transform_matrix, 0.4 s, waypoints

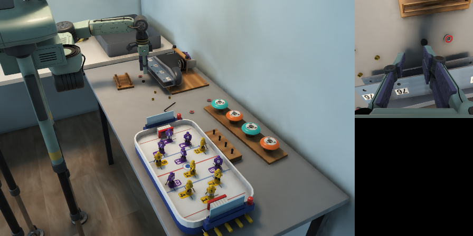R 635 266 853, 1 -1 -100, 23 97 0, 32. Base. Camera 145 -1158 1608, 35 73 -59, 90 -43 0
matrix: -0.973 0.232 0.006 0.635 0.232 0.973 -0.005 0.266 -0.007 -0.004 -1.000 0.853; gripper: 0.032
base: 0.000 0.000 0.000

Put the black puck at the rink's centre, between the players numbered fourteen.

matrix: -0.973 0.232 0.008 0.636 0.232 0.973 0.001 0.291 -0.008 0.003 -1.000 0.818
